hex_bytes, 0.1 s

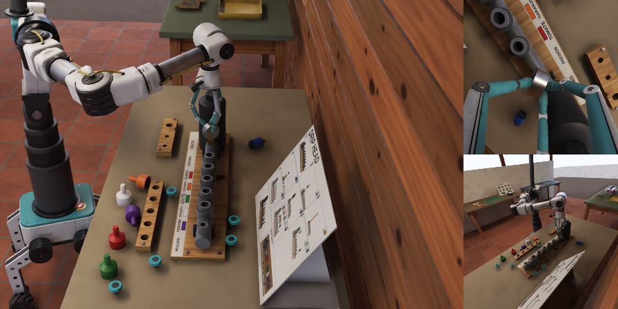R -50 871 1434, 0 100 0, -45 0 89, 15, tips 0 -21 199, 7 7 197, -6 9 197. Base. Camera 1024, 1 56 83, 100 -2 0

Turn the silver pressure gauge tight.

7F67FC7F58027FEA93FFF800800800800800800800800800800800800
